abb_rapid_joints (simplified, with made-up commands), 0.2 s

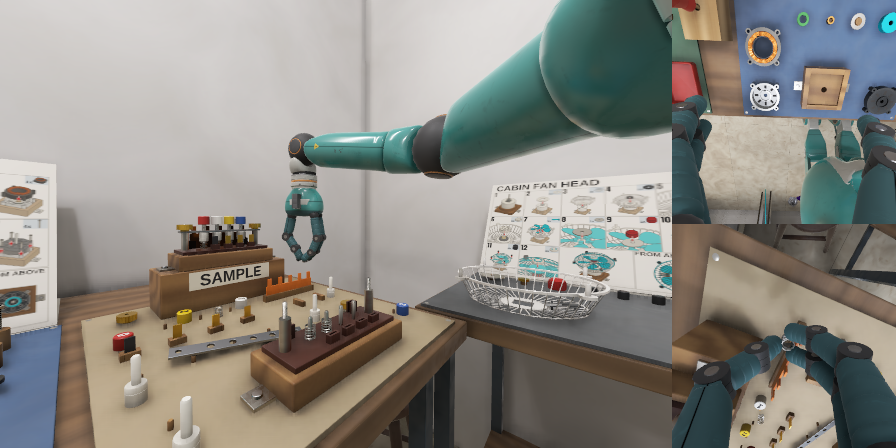R joints 95 72 -54 63 -94 98 -13, 610 -424 77, 1 1 -100, -90 -43 -1, 1, tips 0 -10 146, 12 9 147, -12 9 147. L joints 142 90 -84 107 -60 106 -39, 424 286 272, 0 0 -100, 0 -100 0, 126, tips 0 75 145, 12 -74 147, -12 -74 147. Torso joints 389. Base. Head -46 1. Camera 159 -65 158, 70 -72 -2, -72 -70 0
T_ROB_R: MoveAbsJ [94.9,71.8,-53.7,63.2,-93.7,98.3,-12.5], v10, fine, tool0;
T_ROB_R: g_MoveTo 1.3;
T_ROB_R: Set_thumb [0.0,-9.8,145.9];
T_ROB_R: Set_index [11.5,8.6,147.0];
T_ROB_R: Set_middle [-11.5,8.6,146.8];
T_ROB_L: MoveAbsJ [142.1,90.2,-83.5,107.5,-59.8,106.3,-38.6], v10, fine, tool0;
T_ROB_L: g_MoveTo 126.1;
T_ROB_L: Set_thumb [0.0,75.1,145.4];
T_ROB_L: Set_index [11.5,-74.0,146.6];
T_ROB_L: Set_middle [-11.5,-74.0,146.6];
Set_torso [389.0];
Set_base [0.0,0.0,0.0];
Set_head [-45.9,1.3];

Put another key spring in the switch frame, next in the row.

T_ROB_R: MoveAbsJ [90.6,78.7,-51.1,80.4,-89.3,98.9,2.0], v400, fine, tool0;
T_ROB_R: g_MoveTo 0.2;
T_ROB_R: Set_thumb [0.0,-8.0,145.1];
T_ROB_R: Set_index [11.5,6.9,146.3];
T_ROB_R: Set_middle [-11.5,7.3,146.2];
Set_base [0.0,-0.2,0.0];
Set_head [-45.8,1.4];
